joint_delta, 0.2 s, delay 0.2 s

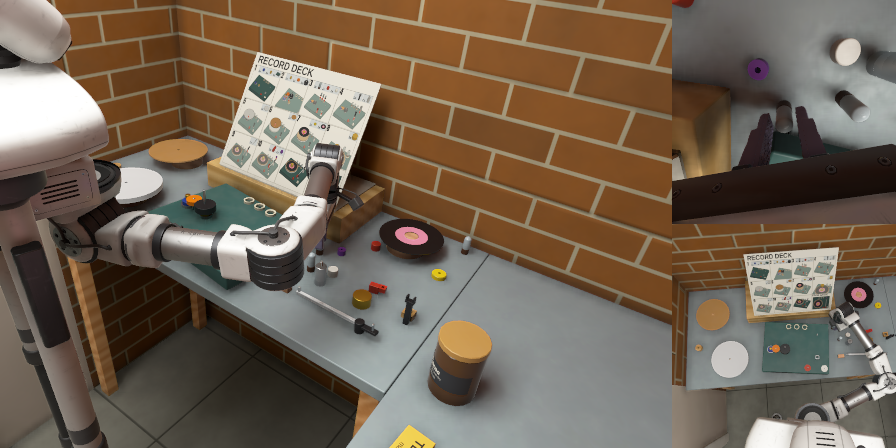R joints 63 93 -85 103 -85 94 95, 730 -98 41, 0 0 -100, -81 -58 0, 28. Torso joints 623. Base. Camera 30 -835 719, 61 60 -52, 73 -68 8

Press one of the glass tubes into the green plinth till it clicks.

R500495494501494494500472 B500500500
